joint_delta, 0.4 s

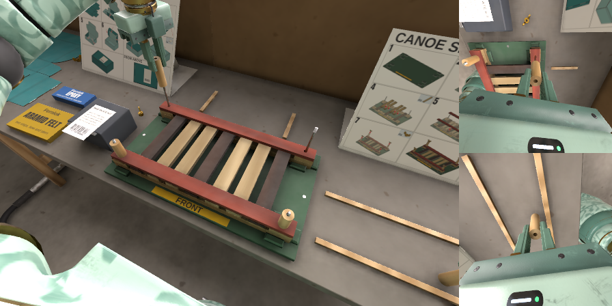R joints 66 71 -62 127 115 -112 1, 394 -315 881, 0 0 -100, -100 2 0, 20. L joints 93 56 -64 81 135 -138 -29, 547 410 1009, 0 1 -100, 97 -25 0, 20. Torso joints 267. Base. Head 25 52. Camera 164 32 1294, 56 26 -79, 42 -91 0

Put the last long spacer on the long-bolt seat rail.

R501498499499501498502480 L485501507500484513488481 B500500500
